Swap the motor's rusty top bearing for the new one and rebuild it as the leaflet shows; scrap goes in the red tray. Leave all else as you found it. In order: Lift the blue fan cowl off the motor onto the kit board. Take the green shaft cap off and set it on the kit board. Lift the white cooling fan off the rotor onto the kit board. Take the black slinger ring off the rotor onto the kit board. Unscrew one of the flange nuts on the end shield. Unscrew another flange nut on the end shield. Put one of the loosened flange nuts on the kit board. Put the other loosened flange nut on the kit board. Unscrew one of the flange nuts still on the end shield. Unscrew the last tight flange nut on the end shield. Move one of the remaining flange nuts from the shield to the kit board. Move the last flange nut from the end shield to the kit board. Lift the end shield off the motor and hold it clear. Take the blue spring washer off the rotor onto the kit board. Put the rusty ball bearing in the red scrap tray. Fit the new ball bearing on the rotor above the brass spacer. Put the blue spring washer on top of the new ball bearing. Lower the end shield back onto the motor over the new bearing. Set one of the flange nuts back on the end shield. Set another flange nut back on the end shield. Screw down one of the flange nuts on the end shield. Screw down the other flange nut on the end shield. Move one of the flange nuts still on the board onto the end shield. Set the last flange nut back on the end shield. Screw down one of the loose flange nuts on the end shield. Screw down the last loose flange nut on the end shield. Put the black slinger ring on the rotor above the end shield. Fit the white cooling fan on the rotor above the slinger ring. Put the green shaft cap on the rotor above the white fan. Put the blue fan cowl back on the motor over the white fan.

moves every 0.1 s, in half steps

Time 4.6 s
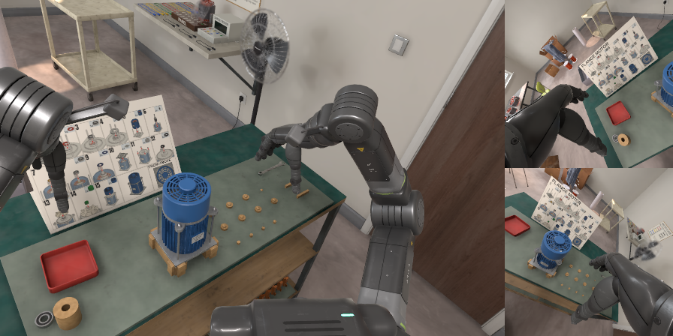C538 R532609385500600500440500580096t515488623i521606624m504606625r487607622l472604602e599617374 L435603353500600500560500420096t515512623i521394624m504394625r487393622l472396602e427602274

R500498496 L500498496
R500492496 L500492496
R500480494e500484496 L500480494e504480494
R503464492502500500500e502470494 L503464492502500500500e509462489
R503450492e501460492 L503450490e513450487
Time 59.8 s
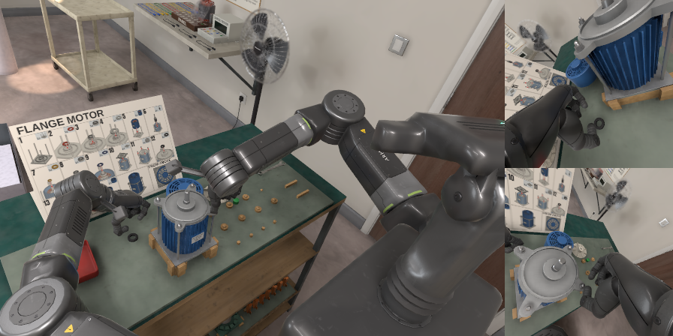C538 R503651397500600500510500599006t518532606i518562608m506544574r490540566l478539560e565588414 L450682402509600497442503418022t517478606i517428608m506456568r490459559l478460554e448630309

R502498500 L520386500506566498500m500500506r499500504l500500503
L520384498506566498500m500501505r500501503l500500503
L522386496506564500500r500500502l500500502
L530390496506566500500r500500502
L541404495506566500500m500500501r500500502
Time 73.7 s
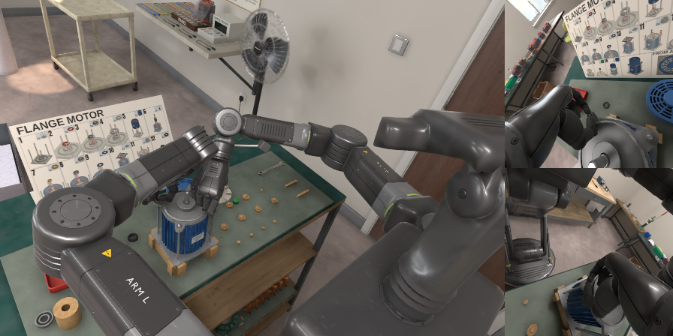C538 R501655396499600499481499402000t518535606i519555608m507545564r490543557l478542552e579613423 L467656399507600500599493490000t519465606i519444608m507455563r490457556l478458551e455597324

R502502502494594502500t500498500i500502500l500500501e591498521 L500502500500596500500t500502500i500498500e455498440
R504500502494606506500t500497500i500503500 L500500500500606502500t500503500i500497500
R504498500496600506500t500496500i499503500e585470513 L500498500502600502500t500504500i500497500
R504498500496592504500t500498500i499503500 L500498500504592502500i499497500e467510441
R502496498498582504500t500501500 L500498498506582502500t499500500i499497500m500501504r500501502l501502502
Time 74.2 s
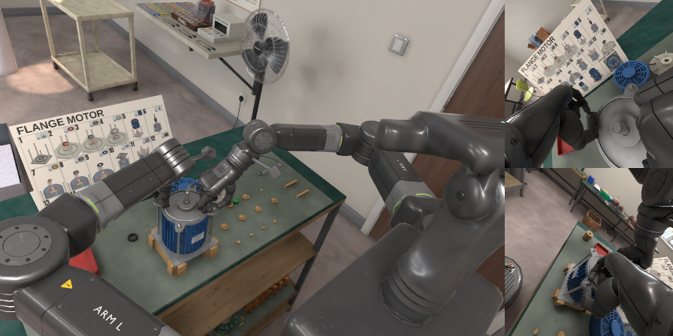C538 R502656397495600497413494451006t518530606i518559608m507545564r490543556l478542552e600608427 L466656399503600495557494418007t519469606i518441608m507455563r490457556l478458551e445599309

R502494498500574502500i500503500m500499503r500499502l501500501 L500496498508574501500m500502507r500502506l500501503e479504456
R504502498500572500500m500499505r500500504l501499503 L500502498506572500500m500502507l501502506
R502498498500574500500m500500506r500499504e490474497 L500498500506574500500t499499500m500500506r500501503
R502498498500578500500m499500506l501498505 L502496500508578499500m499499505r500500502l500500503e491522481
R502498498500580500500r500500502l501498503 L500498500508580499500r500500502l500500502
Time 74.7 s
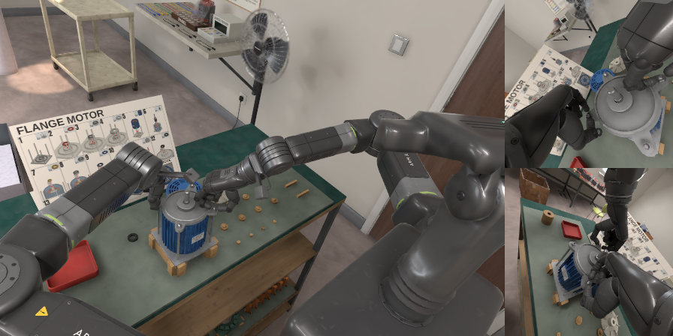C538 R502656397494600500401494515005t518532606i518561607m507544570r490542561l478540556e601601426 L467656400500600499493499400005t518468606i518438608m507457572r490460562l479461557e441602301

R500496498500580500500m500499503r500500502 L500496500508578499500l500500502
R502498498500582498500l500500501 L500502498506580496500r500500502e505540516
R502498498500582498500r500500502l500500501 L502498500506582496500m500500501r500500502
R502498498498590496500m500500501 L504496500504592496500
R504500496496600496500r500500502l500500501e396498472 L506498498504600496500
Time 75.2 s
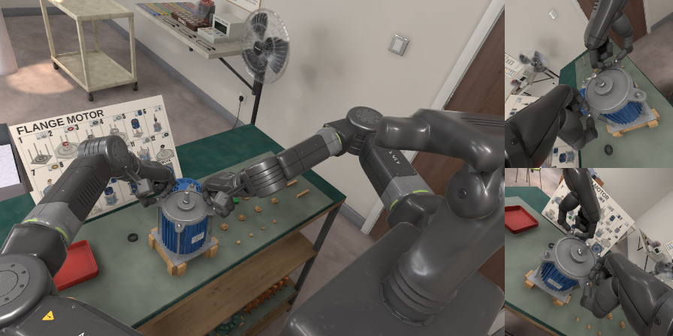C538 R502656397496600503436495577005t518532606i518562608m507543573r490542563l479539559e584600424 L467656400504600503429505430005t518468606i518438608m506457574r490459565l478461559e444611307

R504500496494600496500r500499501e401478464 L506498500502598496500r500500501
R504498494494592496500m500500501e415450459 L504498498502592498500
R504496496494584496500r500499501e427434454 L506498498500586502500
R504496496496562498500e451450464 L506498496500562502500
R504498498498530498500r500499501
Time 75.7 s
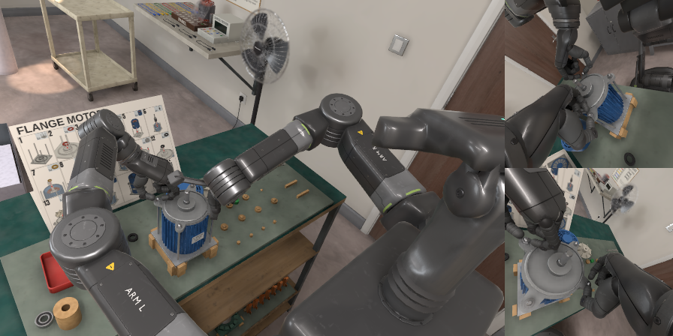C538 R503656397499600500507500600005t518532606i518562608m507543574r490541565l478539559e564590415 L468656400508600501400508498005t518468606i518439607m506457574r490460566l478461559e460612330

hold
Li500499501
hold
L502500498500500502500
Rt500501500i500499500 L502500498t500499500i500501500
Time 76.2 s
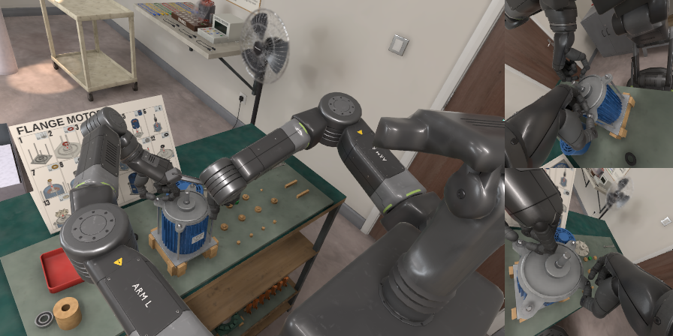C538 R503656397500600500510500599005t518532606i518562608m507543574r490540566l478539559e564590414 L468656400507600500400507501005t518468606i518439608m506457574r490460566l478461559e461611331

Rt500505500i500495500 Lt500495500i500505500
hold
Ri501495500 Lt500498500
Rt500497500i501495500 Lt500502500i501505500
Rt500498499i500499499 Li500501500
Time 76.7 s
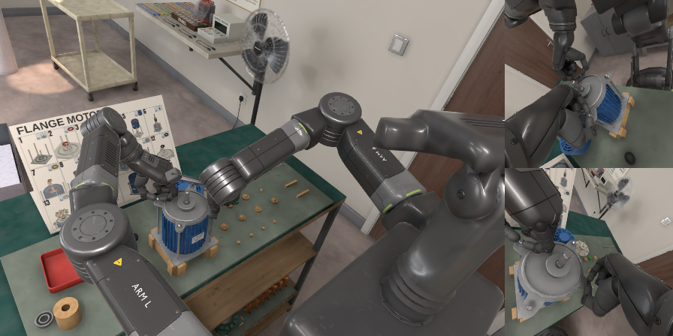C538 R503656397500600500510500599001t518534607i519556608m507543574r490540566l478539559e564590414 L468656400507600500400507501000t518465606i519444608m506457574r490460566l478461559e461611331

R502498498500498500500t500502498i500497498m500500498r500500499l501500499 Lt501498498i501504498m500500499r500500499l501500499
R500498498502476500500m500500497r500500498l501501498 L500498498500476500500i500502498m500500497r500500497l501500498
R500498498504444502500t500504499i500497499r500500497 L498498498500444500500t500495498i500503498
R500498500506422502500m500500497l500500498e558486525 L498498496500420500500m500500497r500500497l500500498e425508406
R500498500506408502500i501496498r500501498l500500498 L498498496500408502500i501504499m500500498l500500498
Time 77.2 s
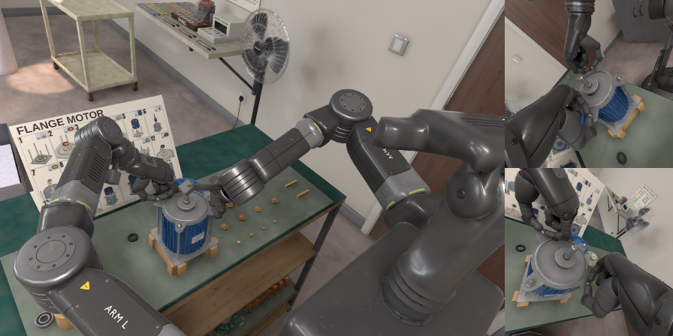C538 R503656397499600502469497595000t517535606i519556608m507543570r490540563l479540557e570588417 L467656400506600502408506461000t517465606i519444608m506457571r490460563l479461557e451613320

R500498500506398502500t501505498i501495497m500500497r500501498l500500498 L498498496500398504500t501495498i501505498m500500497r500499498e440480399
R502500500504400504500i501494497e598508530 L498498498498400504500i501506497r500499498l500499498
R502500500504408504500t500506498i501493497m500500498r499501498l500501498 L500498496498406502500t501494498i501507497m500499498r500499498
R500498500502416502500i502493496m500501498 L500498496496416502500t501493497i501507496m500499498r500499498l500499498e487444465
R498500500500422502500t500507497i502492495r500501498 L500500496496420502500
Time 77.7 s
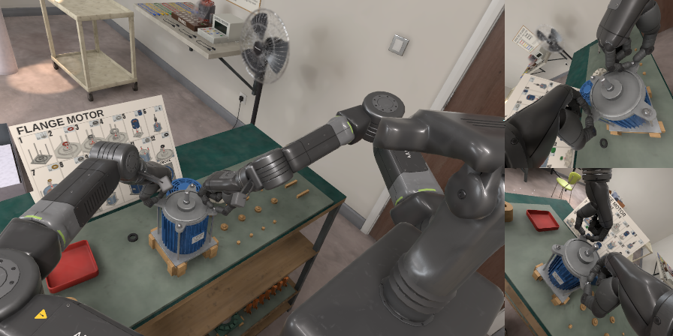C538 R502656397495600503409494542000t518535606i519556608m507544567r490542560l478541554e592589424 L466656400501600501466501406000t517465606i519444608m506456567r490458560l479459554e442604302

R500500498498428500500e550492504 L500500496496428502500t502491496i502509495m500500498r500499498
R500502498498434500500t500508496i501491495m500500498r500500498l500500499 L500500496496432502500
R500500498498436500500 L500500496496434502500t501490495i502510494m500500498r500500498l500499499e507486513
R500500498498436500500t500510495i501490494m500500498r500501498l500501498 L502500496496436502500e505518518
R498500500500438500500e504526506 L502500496496436500500t501489494i502511493m500499498r499499498l500499498
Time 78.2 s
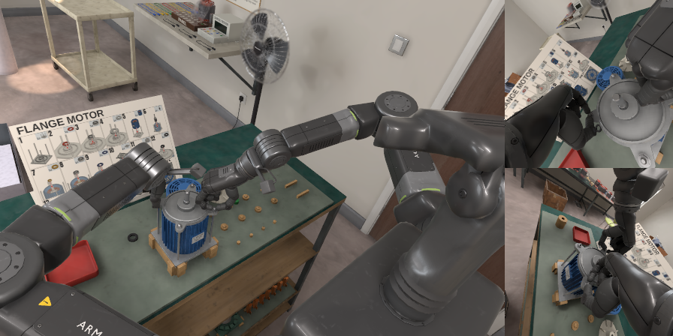C538 R502656397495600499401495484000t518535606i519556608m507544565r490542558l478541552e600588424 L466656399500600498524498403000t517464606i518444608m506456565r490458558l478458553e443597302

R498500500500440500500i502489494m500501498r500501498e499560512 L502500496496438500500
R498500500500440502500e493584513 L502500496496440500500
R498500498500430500500e475602510 L502500496496428500500
R498500498502412496500e448608502 L502500496496410498500
R498502498502394494500 L502500496496394498500
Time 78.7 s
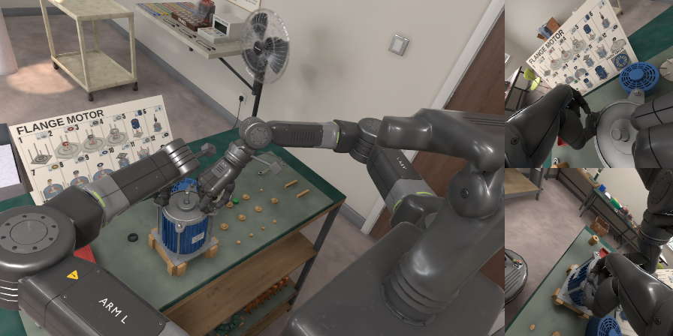C538 R502655397497600498431496427001t518535606i519555608m507545563r490543556l478542552e596608426 L466656399504600497578495438000t518464606i519444608m506455564r489457557l478458551e448595312

R498502496504384496500 L502500496498384500500
R498500494504392496500 L504500496498392502500
R500500496502432496500 L504500496500434502500
L502500498500476502500
hold
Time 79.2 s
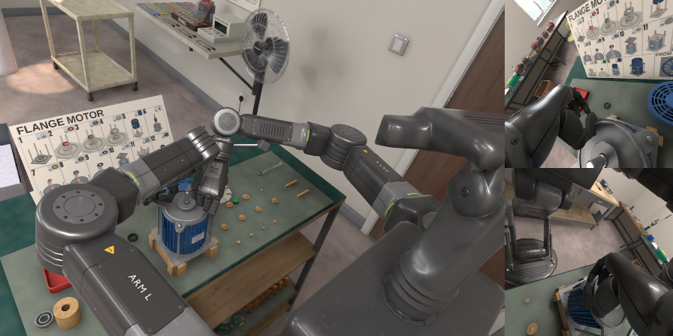C538 R502655396500600499485499401001t518535606i519555608m507545563r490543556l478542552e578613423 L467656398505600500600495493000t518464606i519444608m506455564r489457557l478458551e456596325

hold
R500500498500508500500t500508497i501493496l500500499e504496502 L502500498498508500500t501493497i502508496m500500499e500494496
R500500500498522500500t500502499i500498499l500500499e517496507 L500500500498522500500t500498499i500502499m500500499e493492489
R500502502496560500500t500499500i500501500l500500501 L500500502500558500500t500501500i500499500m500500501
R500502502496596500500t500498500i500502500l500500501 L500500502500594500500t499502500i499498500m500500501e455498438
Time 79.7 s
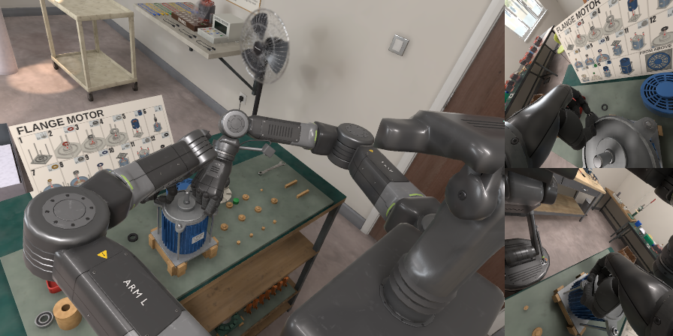C538 R501656397499600498458498409001t518535606i519556608m507545563r490543556l478542552e583612424 L467656399505600498594495466001t517465606i519443608m506455563r489457557l478458551e454595322

R502500502494608502500t500497501i500502500 L498500500500606500500t500503501i500497500
R502496500496600504500t500497500i500502500e581464510 L498500500502602502500t500503500e457504430
R504496498496592504500i500503500 L500498500504594502500t500503500i499497500
R504496498498584502500 L500494500506584502500t500503500
R502498496498576502500t500501500i500503500m500499504r500499504l501499502 L500496498506576500500t500501500i499498500m500501502r500501502l500501501e479510458
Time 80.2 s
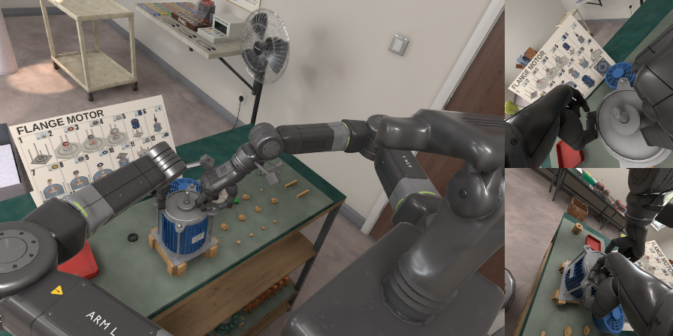C538 R502656397495600498405495470006t518531606i519560608m507545563r490543556l478542552e601605427 L467656399501600497538497408007t517469606i518439608m506455564r489457557l478458551e444597307

R502498498500574500500i499502500m500499506l501499503e506488498 L498498500506576500500t500499500i500499500m500501505r500502504l500502504e488504475
R502498498500576500500t499501500m500500506r500497504l501498505 L498498500506576500500m500500506r500500504l501502505
R502498500500580500500m500500506r500499505 L500496500506580500500m500500506r500500504l501501503
R502498498500582500500m500499505r500499505l500499504 L500498500506580498500m500500502r500500503l501500502
R502498498500584500500m499500502l500500502 L500496500506582498500m500500502l500500502e499540508
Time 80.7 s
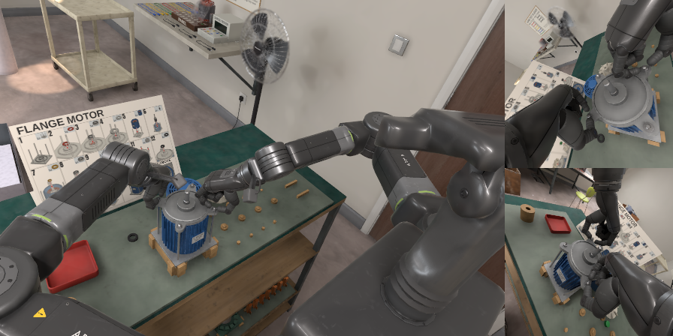C538 R502656397495600501407495537005t517533606i518562608m507544572r490540564l478539558e598603427 L467656400500600501471501404006t517468606i518438608m506456571r490458562l478460556e441602301

R502498498500582498500m499500501 L500498500504582498500m500500502r500500502
R502498498500584498500m500500501 L502498500504584498500r500500502l500500502
R502498498498594496500e401488478 L504498498504594496500m500500502
R502500496496604496500r500500501l501500501 L506498498502604496500m500500502
R504498496496602496500m500500501e401470462 L506498498502602498500r500501501e560508601
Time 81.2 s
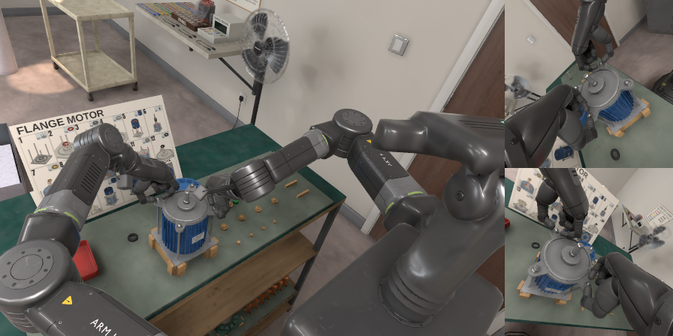C538 R503656397498600501464498593005t517532606i518562608m507544573r490540565l479539559e578602422 L467656400505600502410505456006t517468606i518438608m506456574r490458565l478460559e447612313

R504498494494594496500e415442457 L506498498500594500500l501501501
R504496496496580496500e433428457 L506498496500582502500
R506498496498550498500 L506498496500550502500r500501501
R504496498500520498500 L504496496498520502500i500499500
R502498498e494494496
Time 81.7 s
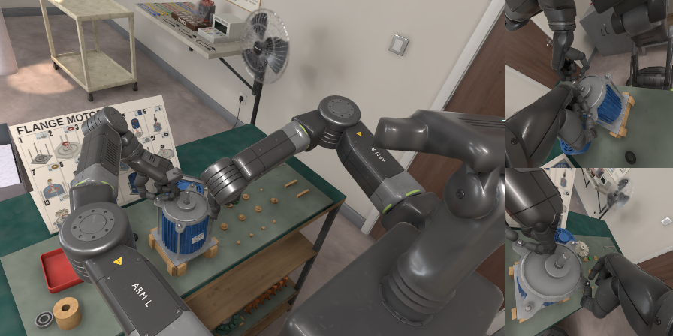C538 R503656397500600500510500599005t517532606i518562608m507543574r490540566l479539559e564592415 L468656400506600500400506502006t517468606i518439608m506456574r490460566l479461560e461611331

hold
hold
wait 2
Rt500503500i500496500 Lt500497500i500503500
Rt500505500i501495500 Lt500495500i500504500
Ri501495499 Li500504500
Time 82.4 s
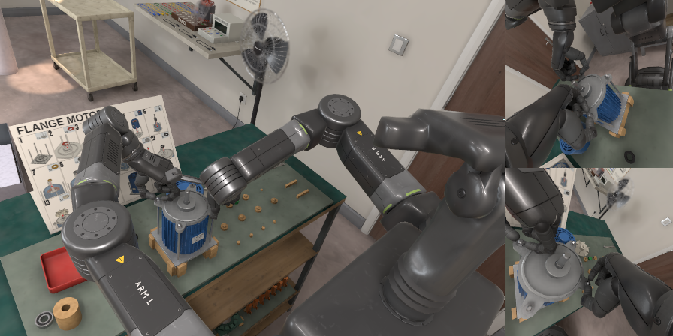C538 R503656397500600500510500600003t517534606i518560608m507543574r490540566l479539559e564591415 L468656400505600499400505502004t517466606i518440608m506456574r490460566l479461560e461610332

Rt500499500i501494499 Lt500501500i500505500
Rt500497500i500495500 Lt500503500i500505500
Rt500500499i500498499 Lt500502500i500501500
Rt501503498i501498497m500500498r500500498l500500498 Lt501496498i501503497m500500499r500500499l500499499
Rt501505498i501497497m500500497r500500497 Lt501492497i501505496m500500497r500500497l501500497
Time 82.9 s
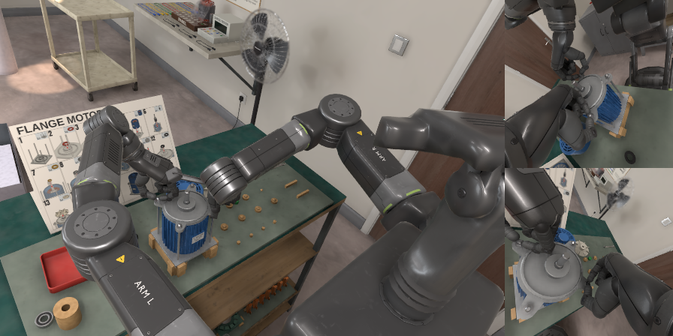C538 R503656397500600500510500600000t517534606i519555607m507544574r490540566l479539559e564591415 L468656400505600499400505502001t517466606i519444607m506456574r490460566l479461560e461610332

R500498496500492500500i501496499l500500497e504492500 L500500496502492500500t501493497
R500498498502462502500m500500497r500501498e524470504 L500500498502462500500t501493497i501507497m500500497r500500497l501500497
R500498500504430502500i500495498r500501498 L500498498500430500500m500500497r500500497l501500497
R500498500506410500500t501505498m500500497r500501498l500501498 L498498496500410500500t501492496i502508496m500500497e425506402
R498498500506402502500t501506498i501494497r500500498 L498500496500400502500t501491496i502509496m500500497r500500497l500500498
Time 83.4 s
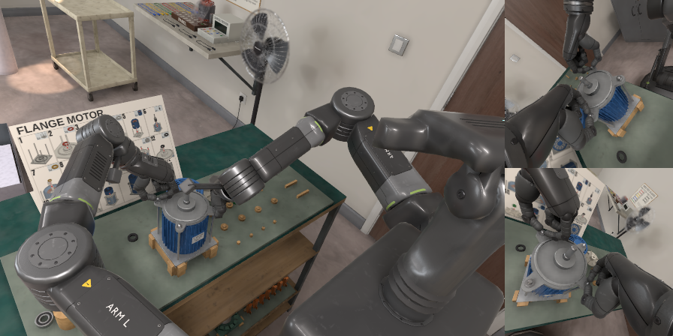C538 R503656397499600502469498595000t517535606i519556608m507544569r490541562l479540556e572586418 L467656400504600502408504462000t518465606i519444607m506456569r490460561l479461555e450612318

R500500500504398502500 L498498496500396504500t501490495i502509495m500500497r500499497l500500498e447466404
R500500500502406502500t501508496i501493496m500500498r499501498l500500499 L500500496498404502500t501489495i501510495m500500497
R500500498502416502500 L500500496498414500500i501510494m500500497r500499498l500499498e482446454
R500500498500422502500t501509496i502491496m500501498r500501498l500501498 L502500496498420500500
R500500498500426500500 L502500494498426502500t502489494m500499497r500499498
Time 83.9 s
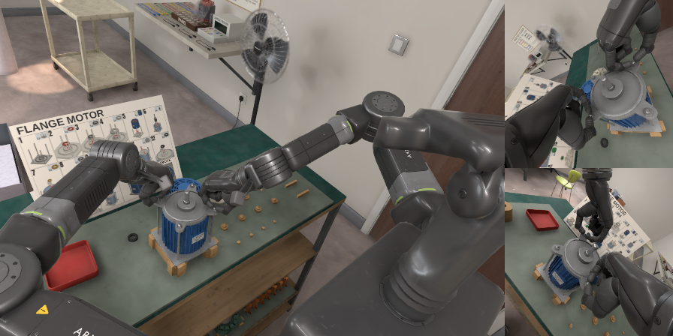C538 R502655397496600502410495543000t517535606i519556608m507544566r490542559l478541554e594589424 L466656400500600501465501406000t517465607i523444608m506456565r490459558l479460552e442600302

R500500498498428500500t502510495i502490494m500501498r500501498 L502500494496428502500
R500500498498430500500 L504500494496430500500r500499499l500499499e509470511
R500502498500432500500t502511494i501489493m500500498r500501498l500500499 L504500496496432500500e507500517
R500500498500434500500 L504500496498432500500e506516523
R500500496500434500500e497544508 L504500496498432500500t504488494i497510494r499499499l500499500
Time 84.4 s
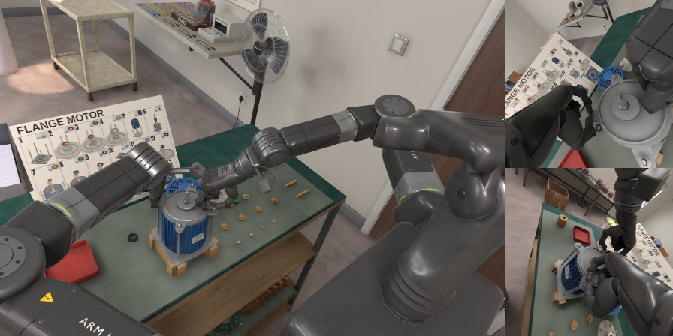C538 R502655397496600500402496482000t517535606i524554608m507545564r490543557l478541552e600591425 L466656399501600498526498403000t516465607i524445608m506455563r490458557l478459551e443595303

R500500494500434500500e491578511 L504500496498432500500e508500521
R500500494500424500500e473604510 L504500496496424500500e526484548
R500500494500408496500e446612500 L502500496496408500500
R500502494502394496500t504512494m500500499l500501499 L502500496498394500500
R500502494504384496500 L502502496498384500500
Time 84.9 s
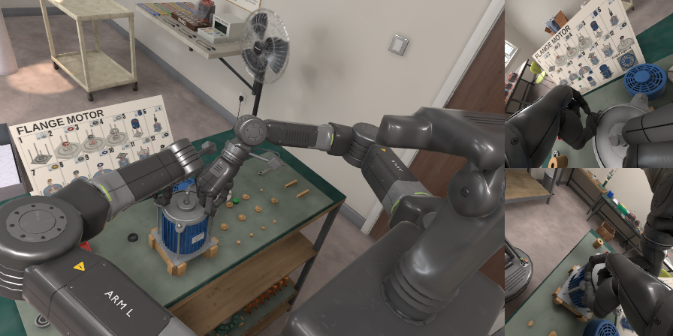C538 R501655397498600498439497421000t516535606i526553607m507545563r490543556l478542551e591612426 L466655399503600498584496446000t518464607i519444608m506455563r489457556l478458551e450592316

R502500494504392498500 L504502494498392502500e556510577
R502500494502434498500t505512494 L504500496498434502500
R502500496500476498500 L502500498500476502500
hold
Rt506512493i496490493
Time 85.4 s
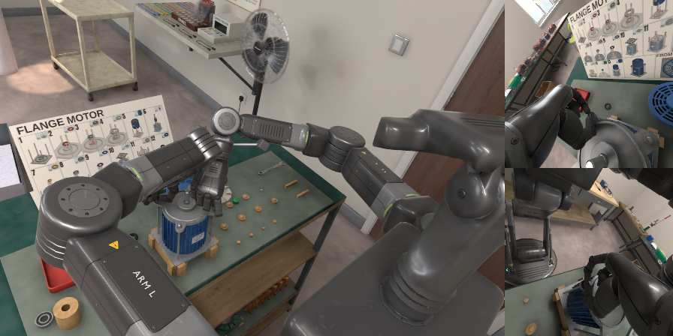C538 R501655396499600499485499401000t516535606i526553608m507545563r490543556l478542551e578614422 L467655398503600500600497493000t518464606i519444608m506455563r489457556l478458551e457593326

Rt505511494i495491494 Lt503490495i502509495
R502500498502506500500t502505497i498495497 L502500498498504500500t501496498i501504498
R502502500500514498500t499500500i504499500 L500500498498514500500t500501500i499500500
R504502500500548500500t498499500i502500500 L500502502500546500500i499499500
R504502502498588500500t499498500i502502500e581494520 L500500502500586500500t499502500i499498500e458494445
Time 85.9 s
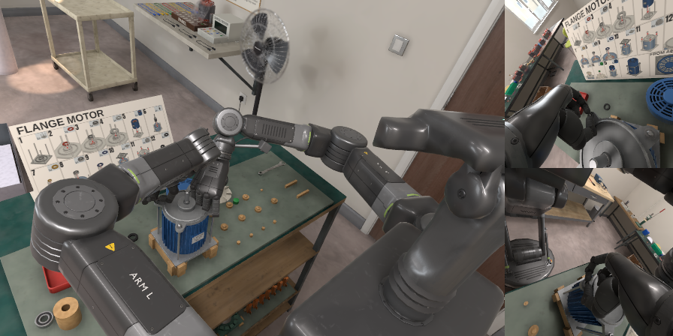C538 R501655396499600499471499404000t517535606i525554608m507545563r490543556l478542551e581615424 L467656399503600499598496479001t518465606i519444608m506455563r489457556l478458551e455593323

R504500502498608502500t500497500i502503500 L500498500500606500500t500503501i500497500
R504496502496606502500t500496500i501505500m500500502r500499501l500499501e583470513 L500498498500606502500t500504502i500496500
R502496500498598504500t500499500i497507500m500499506r500500503l501498504 L498500500502600502500t500502500
R502496498498590504500i495505500m500500507r500498506l500499503e550458504 L498498500504592500500t500500499i500497500m500501502r500501501l500501501
R502498496500582502500t501501500i495502500m500500506r500499503l501498505 L498500500504582500500m500501506r501503503l500500503e478510454
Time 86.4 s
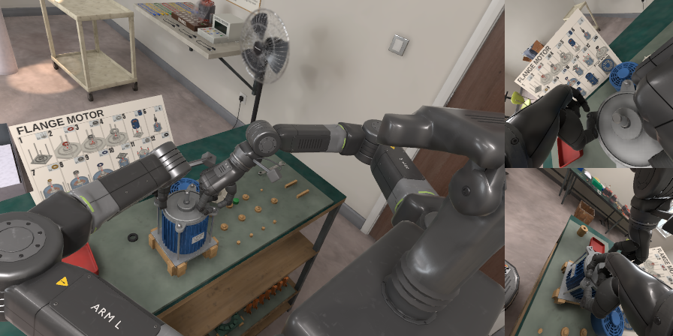C538 R502656397497600498408496462006t517531606i523562608m507544568r490542559l478541554e600607427 L466656399501600497546497411007t518468607i518439608m506455563r490458556l478458551e445595307

R502496498500578500500t501501500i496500500m500500506r500497504l500500503e510490501 L500496500504578500500r500502506l500501504
R502494500500578500500r500498503l500500503 L500492502506580500500m500500506r500501504l501503504
R504500500500580500500i498500500r500498503l500500502 L500498500504580498500m500500506r500500503l501502505
R502498498500580500500i498500500r500500502 L500498500504578498500r500500502
R500498498500580500500r500501502l501499502 L500498500504578498500m500500503r500500502
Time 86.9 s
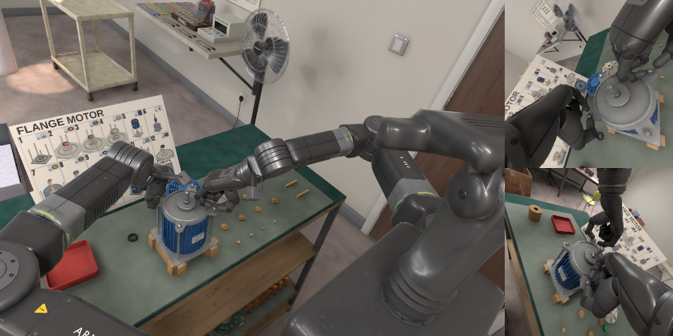C538 R502656397496600501405496530006t518532606i519562608m507544574r490539564l478540558e598606427 L467656400500600500479500402006t518468606i518438608m506456573r490460562l478461558e442600301

R502498498500580500500 L502498500504582498500r500500502l501500502e505562518
R502498498500582498500 L504498500504584498500m500500501r500500502
R504498496498594496500m499500501 L504500498502594498500r500500502
R504498496498604496500e392486469 L504498500502604498500r500500502
R504498496498604496500e397456464 L506498498502604498500
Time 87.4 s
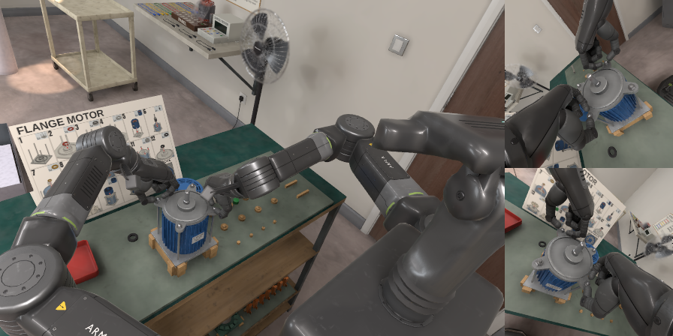C538 R503656397498600501454498589005t518532606i518562608m506544574r490540566l479539559e578605423 L467656400503600501416503447006t518468606i518438608m506456574r490460565l479461560e447612313

R502498496496598496500e411428457 L506498498502598500500
R504496496496584498500e427424454 L506498498500584502500
R506498496498552498500 L504498496498550502500
L502498496i499500500
hold
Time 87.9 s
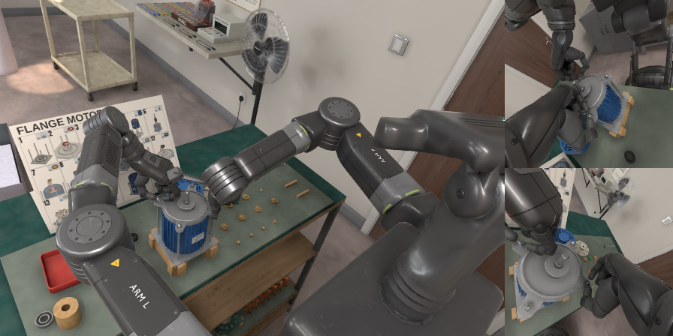C538 R503656397499600499510501599005t518532606i518562608m506544574r490540566l479539559e564593415 L468656400505600500400505501006t518468606i518438608m506456574r490460566l479461560e460611330

L500498498500500502500
R500498498
hold
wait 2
L502498496
hold
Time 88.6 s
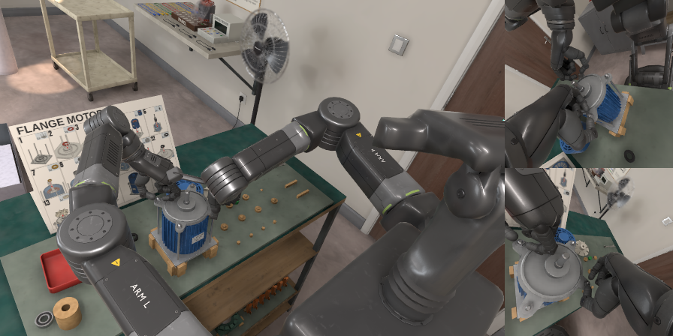C538 R503656397500600499510501600005t518532606i518562608m506544574r490540566l479539559e564593415 L468656400504600500400504501006t518468606i518438607m507456574r490460566l479461560e460611330

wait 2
Rt500501500i500499500 Lt500499500i500501500
Rt500505500i501495500 Lt500495500i501505500
hold
Ri500495500 Li501505500
Rt500497500i500495500 Lt500503500i500505500
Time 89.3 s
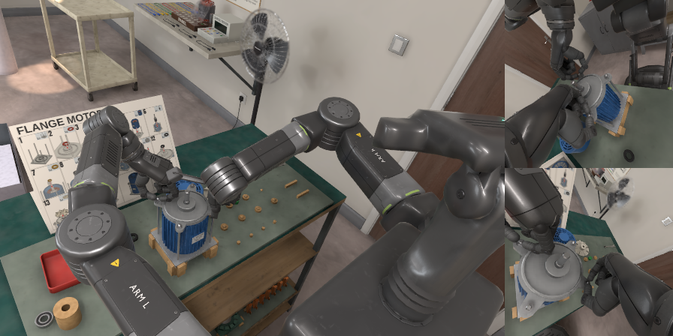C538 R503656397500600499510501600000t517536607i518557608m506544574r490540566l479539559e564593415 L467656400504600500400504501000t517465607i519443608m507456574r490460566l479461560e460611330

Rt500497500i500499500 Lt500503500i499500500
Rt501501498i501497498m500500499 L504500498t500498498i500503498m500500499r500500499l500500499
Rm500500497r500500498l500500498 Lm500500497r500500497l500500498
Rt500504498i500497498r500500497 Lt501495498i501504498l500500497
Ri500496498m500500497l500500497 Lt501495498i501504498m500500497r500500497
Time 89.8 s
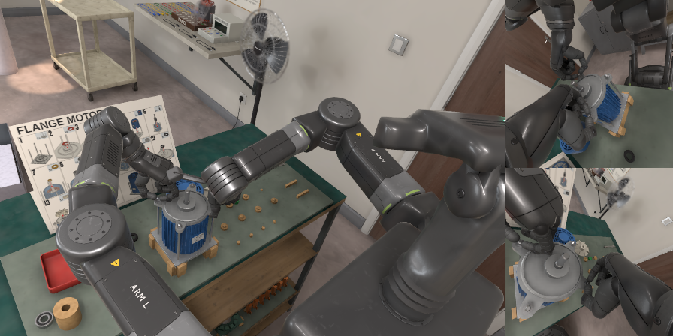C538 R503656397500600499510501600000t518535605i519556607m506544572r490540564l479539558e564593415 L468656400504600500400504501000t517465606i519444607m507456571r490460563l479461558e460611330

R500498498502498500500t500503499r500501498e498494498 L502498498500498500500i501505498m500500497r500500497l500500497
R500498498502468500500t500504499i501495498m500500498r499501498l500501498e518466501 L500498498500470502500t501494498i501506498m500500497
R500498500504430500500t500505498i501494497m500500498e545458512 L498498498500432502500t501493497i501507497m500500497r500499498l501499498
R500500500504406500500m500500497r500501498l500501498 L498498496500406502500t500492497i501507496m500500497r500499498l501499498
R500500500504396500500t501507497i502493496r500501498 L498498496500394500500e432500396
